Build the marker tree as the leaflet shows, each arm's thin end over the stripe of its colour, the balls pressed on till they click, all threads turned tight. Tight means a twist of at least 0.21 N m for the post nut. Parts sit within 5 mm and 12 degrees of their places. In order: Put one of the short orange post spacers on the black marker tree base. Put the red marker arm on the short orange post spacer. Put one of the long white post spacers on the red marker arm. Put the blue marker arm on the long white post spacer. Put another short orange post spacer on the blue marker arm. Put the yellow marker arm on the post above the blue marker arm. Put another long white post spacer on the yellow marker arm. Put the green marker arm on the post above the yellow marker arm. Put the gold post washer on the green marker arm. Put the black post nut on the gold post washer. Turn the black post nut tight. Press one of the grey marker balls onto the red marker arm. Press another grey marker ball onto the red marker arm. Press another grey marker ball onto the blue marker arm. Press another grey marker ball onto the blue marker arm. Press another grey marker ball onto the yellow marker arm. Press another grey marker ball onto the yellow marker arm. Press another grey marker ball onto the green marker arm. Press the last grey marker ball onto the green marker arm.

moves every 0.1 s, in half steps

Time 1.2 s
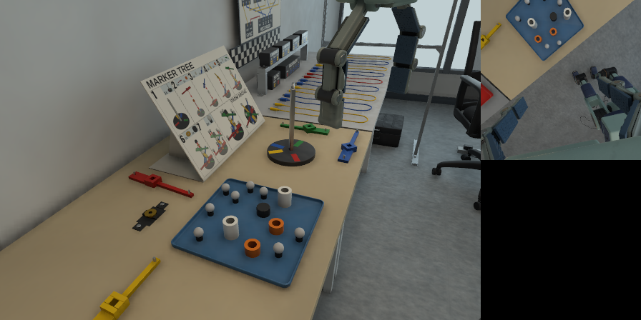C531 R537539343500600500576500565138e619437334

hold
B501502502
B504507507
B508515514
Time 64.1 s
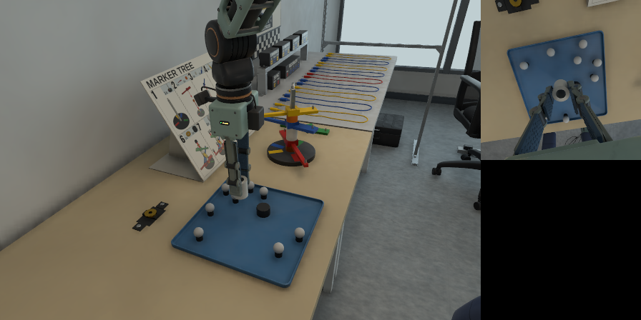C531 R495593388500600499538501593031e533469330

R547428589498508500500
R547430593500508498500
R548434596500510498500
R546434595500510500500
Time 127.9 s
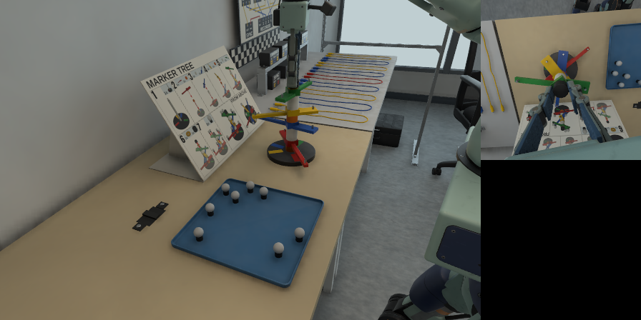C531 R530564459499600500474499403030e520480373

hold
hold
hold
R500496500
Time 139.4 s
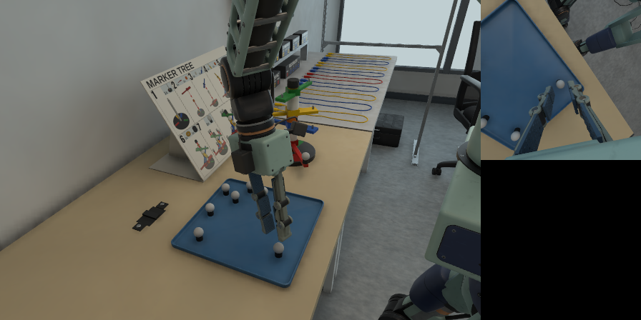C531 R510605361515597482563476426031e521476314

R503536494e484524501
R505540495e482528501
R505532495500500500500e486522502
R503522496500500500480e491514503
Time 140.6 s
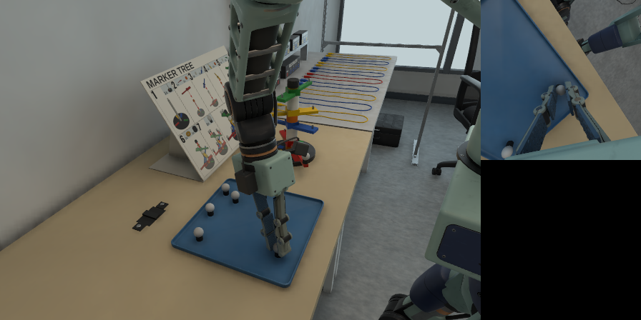C531 R511613360516597481562476426019e517482314

R500488500
R499474504
R497458520
R493444539
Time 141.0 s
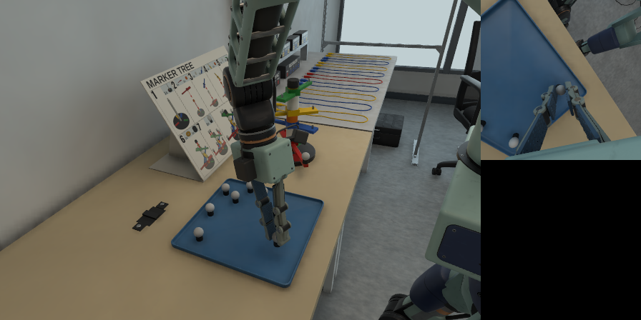C531 R511606363515597482563476426019e519478314

R490438569498500500500
R486438591e491492551
R484440605e485500560
R485444609e484502568
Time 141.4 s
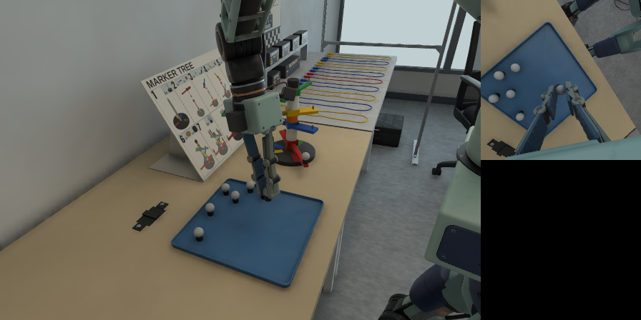C531 R507592382515597481563475426019e518475325

R486448613500502500500e485504575
R486450617e486510579
R488454616e488512581
R490456614e491514584
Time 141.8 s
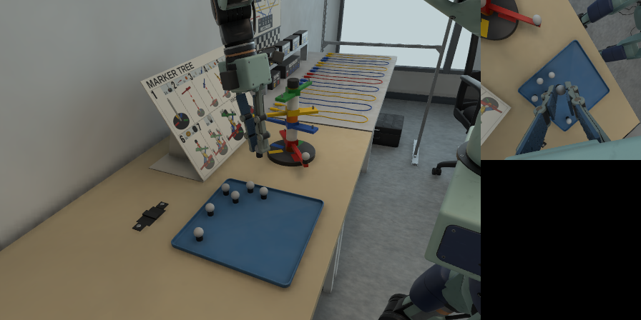C531 R504582408515597480562475426019e515477342

R492458618e497518589
R495462619e500524593
R499468620e506528596
R505474621502502502500e513532602
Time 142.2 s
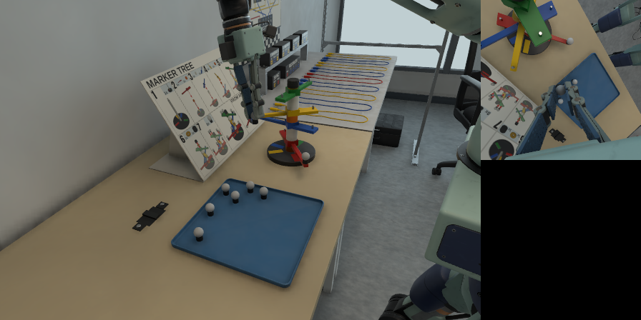C531 R503573434515597480562475426019e515483363

R513484622e520538605
R522496620
R533512613
R543528603502498500500
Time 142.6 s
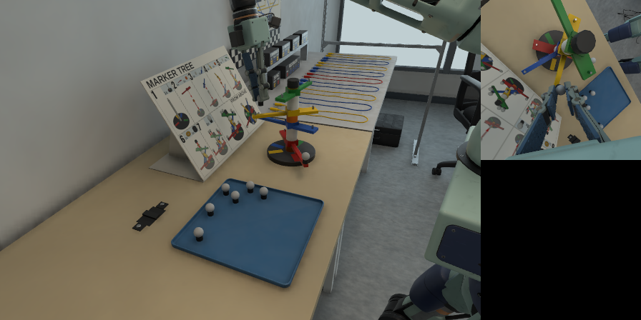C531 R509574460515597480561475425019e521492387

R553546590
R560562577
R561572555e523546545
R557574536502498500500
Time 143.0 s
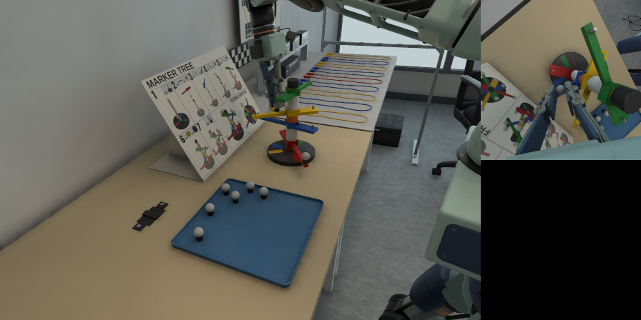C531 R522587475515597480562475426019e529503403

R541570521
R524560512
R510542504
R502526500
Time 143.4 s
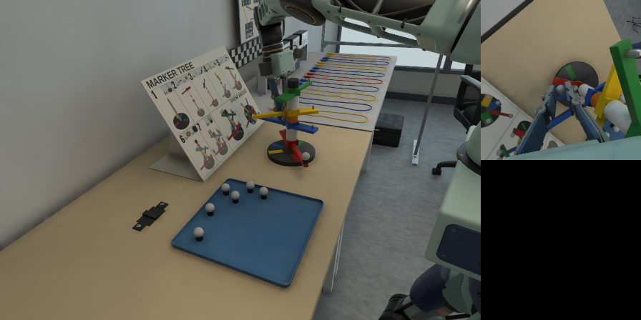C531 R527598477515597481563475426019e530510406

hold
R500504500
R500500500
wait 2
R500504500
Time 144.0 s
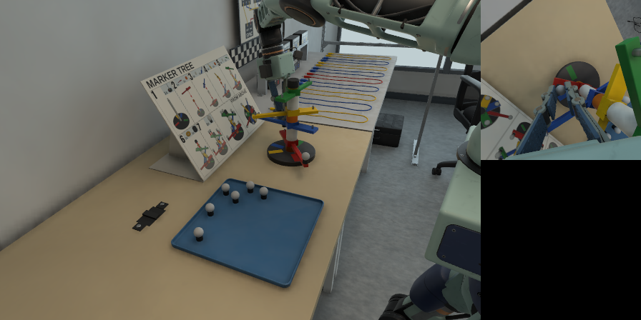C531 R527599477515597481563476426019e530510406

R500510500
R500512498500500502500
R502512498
R500512500
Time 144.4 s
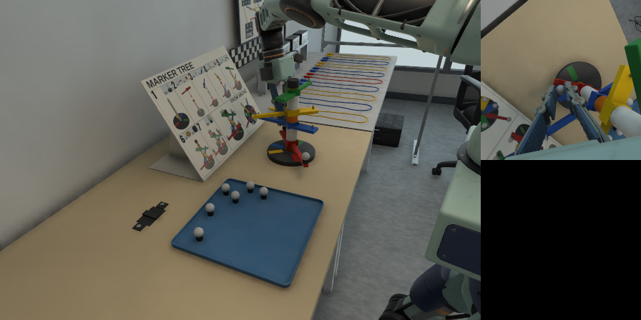C531 R527602477514597481563476426019e530511406

R500512500
R500510500
R500508500
R500510500
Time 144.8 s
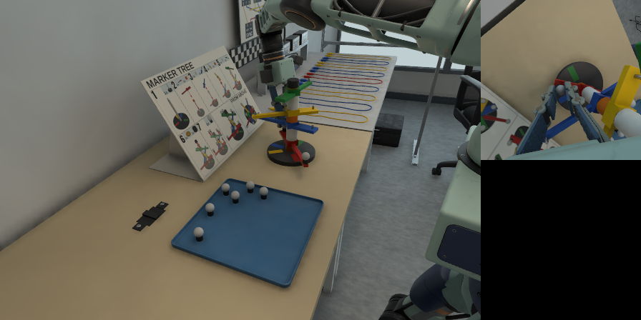C531 R527603477515597481563476426019e530512407

R500514500
R500516500
R500502502
hold
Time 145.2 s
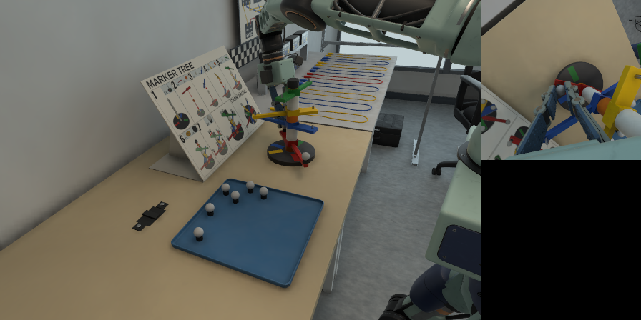C531 R527603477515597481563476426019e531512407

R500502500
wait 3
R498500500
R498498500
hold
hold
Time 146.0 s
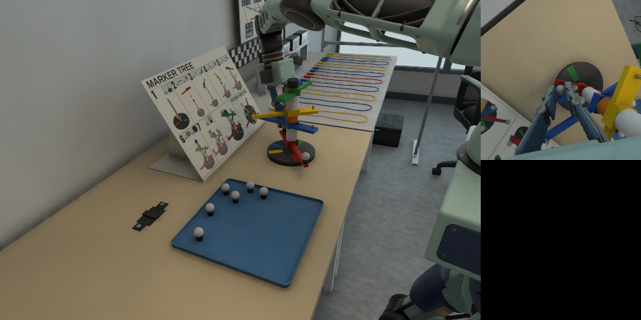C531 R527603477515597481563476426019e530512407

R500498500502500500513
hold
R500498500
hold
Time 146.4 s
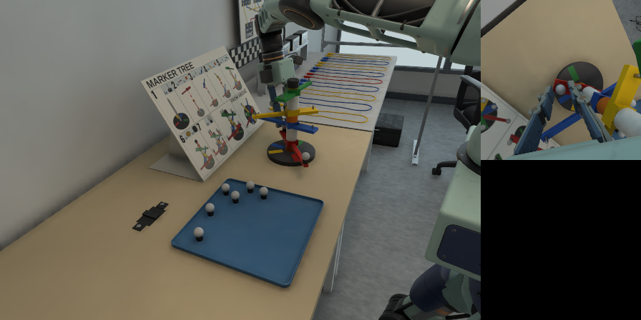C531 R527603477515597482563477426032e530511406

R500494502
R497482504
R493462505
R485442505500498500500
